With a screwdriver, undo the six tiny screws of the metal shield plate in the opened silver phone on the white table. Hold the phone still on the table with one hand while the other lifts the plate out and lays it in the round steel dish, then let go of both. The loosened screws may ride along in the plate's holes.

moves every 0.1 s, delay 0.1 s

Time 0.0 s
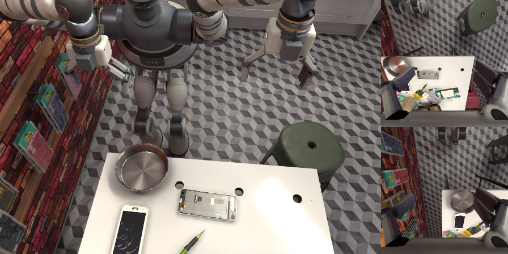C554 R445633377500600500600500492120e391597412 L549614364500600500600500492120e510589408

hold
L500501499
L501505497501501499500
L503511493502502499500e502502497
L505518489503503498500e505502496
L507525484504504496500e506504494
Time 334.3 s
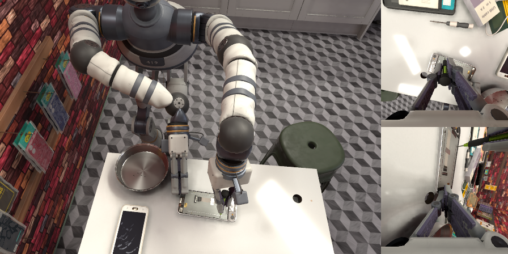C554 R495680328504555417504417445000e433626397 L523664312500598482402497480010e530614389

hold
hold
L500502499
L500499499
hold
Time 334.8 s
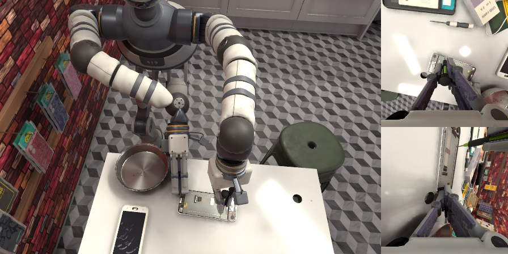C554 R495680328504555417504417445000e433626397 L523664312500598483402496480010e530615389

L500500500
R500503500
L500502500
L500503500
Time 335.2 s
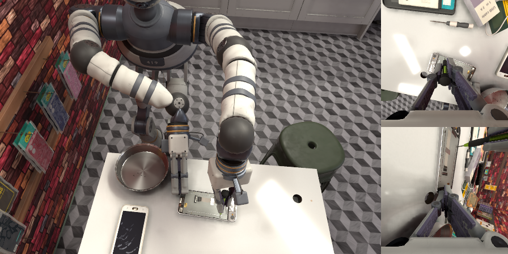C554 R495680328504556417504417445000e433626397 L523664312500599483402496480010e529615389

L500504500
hold
R501504500
hold
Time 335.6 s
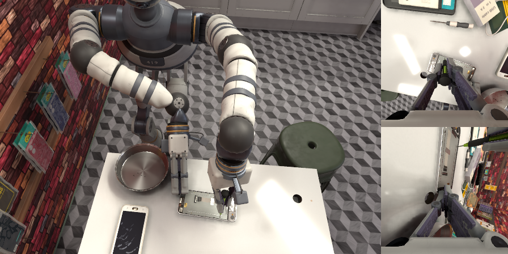C554 R495680328504556417504417445000e433626397 L523664313500598482402496480010e530614389

hold
L500504500501478504500
L500504500501456508500
L500504500501444510500
L500504500501444509500
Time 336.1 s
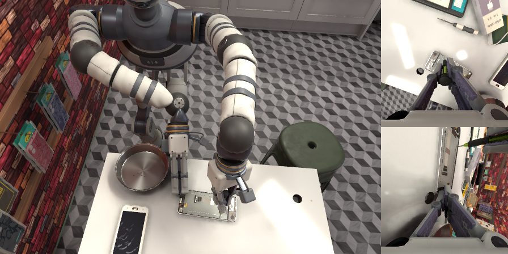C554 R495680328504555417504417445000e433626397 L523664313500598482412491452010e530614389

L499504500501443509500e500501501
L499504500501443510500
L500504500501444510500
L499504500501443510500
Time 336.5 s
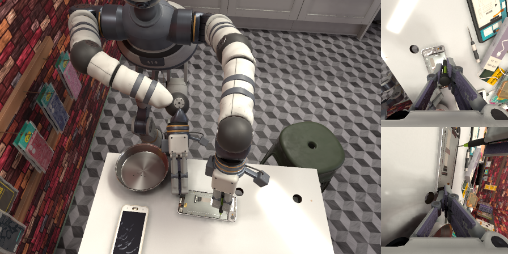C554 R495680328504555417504417445000e433626397 L522664313500598483474483405010e529613390

L499504500501443510500
L499504499500444510500
L499504499501443510500
L499504499501443510500
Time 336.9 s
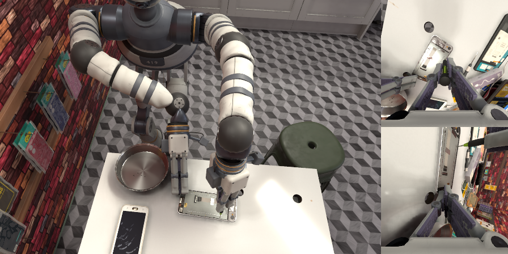C554 R495680328504555417504417445000e433626397 L522664313500598482552485416010e528613390

L500504499501443510500
L500504499500444510500
L500504498501443510500
L500504498501443510500
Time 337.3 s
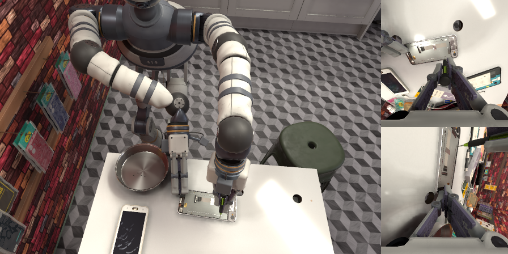C554 R495680328504555417504417445000e433626397 L522664313500598483598496479010e526613390

L500504498501443510500
L500504499500443510500
L500504499500442510500
L501504499500442510500
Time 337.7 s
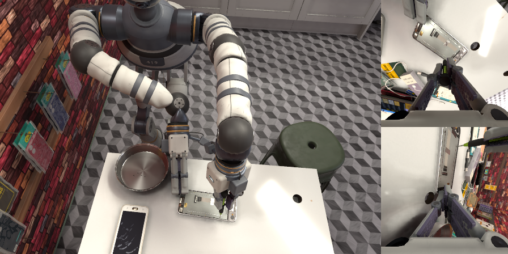C554 R495680328504555417503417445000e433626397 L522664312500599483583510556010e524613389

L501504498501443510500
L501505499501444510500
L501505499501443509500
L501505499500443509500
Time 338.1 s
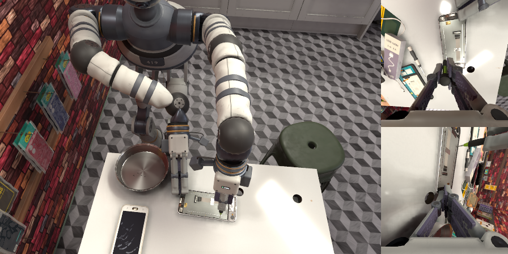C554 R495680328504555417503417445000e433626397 L522664312500599483515517597010e523614389

L501505499501443510500
L501505500501444510500
L501505500501443509500
L501504500501446508500
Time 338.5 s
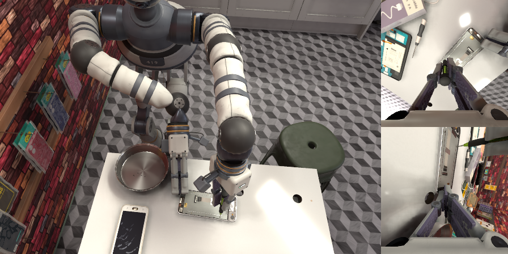C554 R495680328504555417504417445000e433626397 L523664312499599483439513578010e522614389

L501502500501465506500
L501499500500490502500
L500499500500519496500
L499499499500542492500
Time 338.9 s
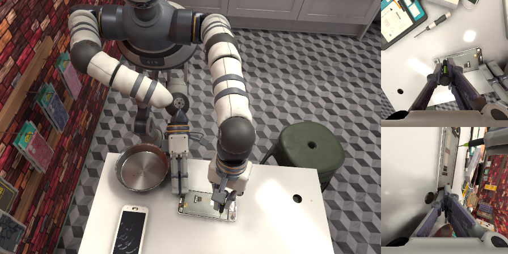C554 R495680328504555417504417445000e433626397 L523664312500599483409507540010e521613389

L500500498500554491500
R500503500 L500500499500557491500
L500500499500558490500
L499500499500557490500
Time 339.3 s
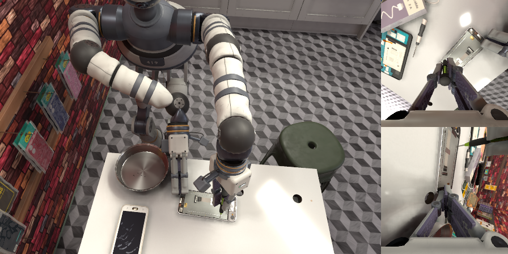C554 R495680328504556417504417445000e433626397 L523664312500599483456515589010e522614389

L499500500501556490500
R501504500 L499501500501556490500
L500501500500557490500
L500501500500558491500
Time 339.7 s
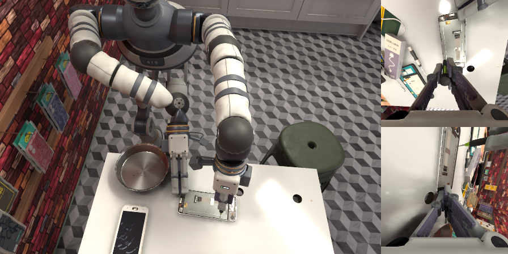C554 R495680328504556417504417445000e433626397 L522663312500599483536515592010e523615389

L499500500500557491500
L499501500500556490500
L500500500500556490500
L501500501500557490500
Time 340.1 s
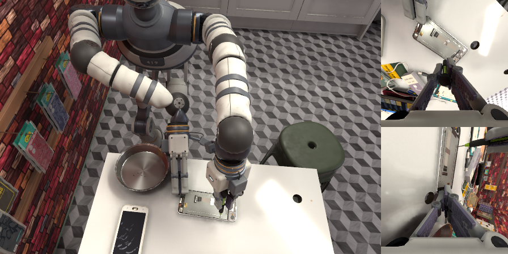C554 R495680328504556417504417445000e433626397 L522664312500599483593506536010e524613389

L500501501500557490500
L500501500500557490500
L500500500501556490500
L501500500501557490500
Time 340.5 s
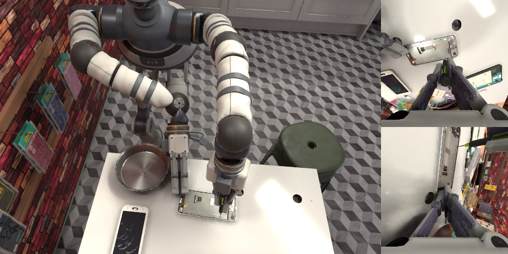C554 R495680328504556417504417445000e433626397 L522664313500598483590492457010e525612390

R500503500 L501500500500557490500
L501501500500558491500
L501500500500557491500
L501500500500556490500
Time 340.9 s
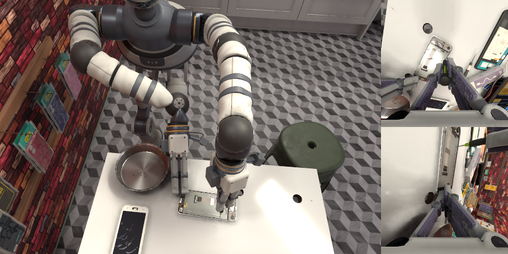C554 R495680328504556417504417445000e433626397 L522664313500599483529484406010e527613390

L501500499500556490500
L500501499500557490500
R500504500 L500501499500557490500
L500500499500557490500
